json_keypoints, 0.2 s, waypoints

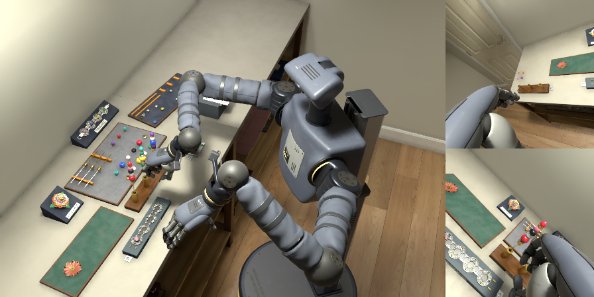R 555 -108 155, 4 -1 -100, 89 -46 4, 9, tips 17 30 106, 18 64 108, 6 43 74, -10 40 66, -22 39 59. L 531 301 374, 0 0 -100, -100 0 0, 96, tips 15 12 123, 21 -106 124, 4 -106 125, -13 -107 122, -28 -104 102. Base. Camera 676 1073 1420, -20 -69 -69, -96 27 1
{"right": {"points": [549.9, -106.7, 274.5, 542.0, -101.9, 154.0, 567.5, -115.0, 155.2], "thumb": [17.3, 30.1, 106.5], "index": [17.5, 64.5, 107.8], "middle": [6.5, 43.3, 74.4], "ring": [-10.1, 40.0, 66.3], "little": [-21.6, 38.8, 59.5]}, "left": {"points": [531.6, 300.7, 494.1, 473.4, 300.5, 374.2, 589.4, 300.6, 374.0], "thumb": [15.1, 12.0, 123.1], "index": [21.1, -105.7, 124.2], "middle": [4.0, -106.2, 125.3], "ring": [-12.5, -106.9, 121.5], "little": [-28.1, -104.4, 102.2]}, "base": [0.0, 0.0, 0.000]}

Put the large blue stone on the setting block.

{"right": {"points": [521.7, -145.5, 297.6, 512.4, -141.6, 177.2, 538.6, -153.4, 178.2], "thumb": [17.3, 30.3, 106.6], "index": [17.5, 64.4, 107.7], "middle": [6.5, 43.4, 74.6], "ring": [-10.4, 40.0, 65.7], "little": [-21.2, 38.8, 59.3]}, "left": {"points": [531.4, 300.7, 494.1, 473.3, 300.5, 374.2, 589.3, 300.6, 374.1]}, "base": [-0.3, 0.0, 0.000]}
